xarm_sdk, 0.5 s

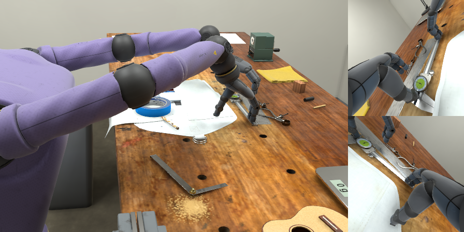R 727 -44 927, -15 1 -99, 99 0 -15, 83, tips 17 -11 104, 26 92 107, 7 92 107. L 805 128 929, 17 -13 -98, -77 59 -21, 57, tips 17 -4 106, 26 -77 107, 7 -77 107. Camera 375 -1072 1392, 16 90 -40, 99 -16 3
right.set_servo_cartesian([727.3, -43.7, 927.1, -171.3, -0.4, 90.0])
right.set_gripper_position(850)
right.move_thumb(16.5, -10.6, 103.9)
right.move_index(26.3, 91.9, 106.6)
right.move_middle(7.2, 91.9, 106.6)
left.set_servo_cartesian([804.9, 128.4, 929.5, -167.6, 0.1, -127.5])
left.set_gripper_position(588)
left.move_thumb(16.7, -3.9, 105.5)
left.move_index(26.3, -76.6, 106.6)
left.move_middle(7.2, -76.6, 106.6)

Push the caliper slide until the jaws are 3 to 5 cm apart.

right.set_servo_cartesian([725.6, -43.5, 920.5, -169.9, -0.4, 90.2])
right.move_thumb(16.6, -10.9, 103.7)
right.move_index(26.3, 91.6, 106.8)
right.move_middle(7.2, 91.4, 106.9)
left.set_servo_cartesian([807.4, 93.1, 929.4, -167.6, 0.2, -127.5])
left.set_gripper_position(582)
left.move_thumb(17.4, -4.5, 105.5)
left.move_index(26.3, -76.9, 106.6)
left.move_middle(7.2, -76.9, 106.6)
